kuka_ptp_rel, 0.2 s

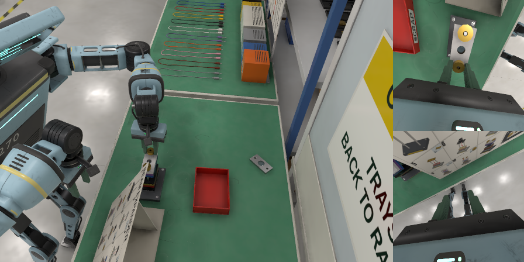R joints 118 32 -80 115 -79 99 85, 406 -107 246, 0 0 -100, -1 -100 0, 44. L joints 110 36 -86 100 -91 93 165, 500 157 161, 0 -1 -100, -98 -19 0, 26. Torso joints 445. Base. Camera 874 -534 1041, -20 68 -71, 95 32 4

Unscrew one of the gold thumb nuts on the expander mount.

R: PTP_REL {A1 -0.06, A2 0.02, A3 -0.03, A4 0.01, A5 -0.04, A6 -0.04, A7 -0.02}
L: PTP_REL {A1 0.70, A2 -0.01, A3 -1.03, A4 -0.10, A5 0.55, A6 -0.65, A7 -12.98}
L: GRIP(37.4)
